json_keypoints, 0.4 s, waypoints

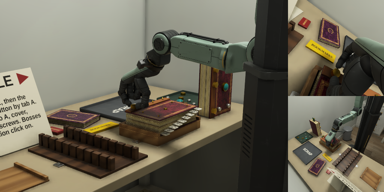R 436 290 90, 0 0 -100, 84 55 -1, 12, tips 23 34 129, 24 78 131, 8 52 89, -13 48 79. Base. Camera -1068 545 535, 95 -18 -26, -18 -98 1
{"arm": {"points": [436.4, 290.4, 209.8, 422.6, 281.1, 89.9, 449.4, 298.7, 89.7], "thumb": [22.9, 34.0, 129.1], "index": [23.6, 78.2, 130.7], "middle": [8.3, 52.2, 89.0], "ring": [-13.3, 48.1, 79.3]}, "base": [0.0, 0.0, 0.000]}

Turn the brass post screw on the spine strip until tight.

{"arm": {"points": [437.5, 291.9, 209.5, 429.6, 277.1, 89.6, 444.8, 305.8, 89.4], "thumb": [22.9, 33.9, 129.1], "index": [23.6, 78.1, 130.2], "middle": [8.3, 52.3, 88.8], "ring": [-13.3, 48.1, 79.4]}, "base": [0.1, 0.0, 0.000]}
